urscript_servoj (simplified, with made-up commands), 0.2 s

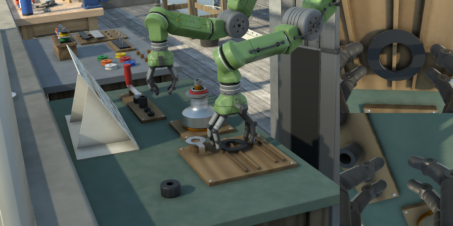R joints 11 -22 41 89 128 137 -26, 403 -261 78, 0 0 -100, -80 60 0, 30, tips 18 -23 146, 18 23 146, -18 23 146, -18 -22 146. L joints -1 -15 64 39 145 108 -53, 494 191 38, -1 0 -100, 95 -32 -1, 88, tips 19 52 146, 18 -52 147, -18 -51 146, -18 51 146. Torso joints 809. Base. Camera 1526 1302 686, -56 -76 -34, -79 61 -7
right: servoj([0.1919, -0.3865, 0.7173, 1.5479, 2.2333, 2.3950, -0.4610])
right: rq_move(195)
right: set_thumb([0.018, -0.023, 0.146])
right: set_index([0.018, 0.023, 0.146])
right: set_middle([-0.018, 0.023, 0.146])
right: set_ring([-0.018, -0.022, 0.146])
left: servoj([-0.0147, -0.2558, 1.1216, 0.6891, 2.5344, 1.8937, -0.9214])
left: rq_move(78)
left: set_thumb([0.019, 0.052, 0.146])
left: set_index([0.018, -0.052, 0.147])
left: set_middle([-0.018, -0.051, 0.146])
left: set_ring([-0.018, 0.051, 0.146])
set_torso([0.809])
set_base([0.000, 0.000, 0.0000])

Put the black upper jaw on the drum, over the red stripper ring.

right: servoj([0.1918, -0.3864, 0.7163, 1.5479, 2.2341, 2.3938, -0.4604])
right: set_index([0.018, 0.023, 0.147])
right: set_ring([-0.018, -0.023, 0.146])
left: servoj([-0.0134, -0.2533, 1.0946, 0.6963, 2.5554, 1.8545, -0.9035])
left: rq_move(77)
left: set_middle([-0.018, -0.052, 0.146])
left: set_ring([-0.018, 0.052, 0.146])
set_base([0.000, 0.000, 0.0001])
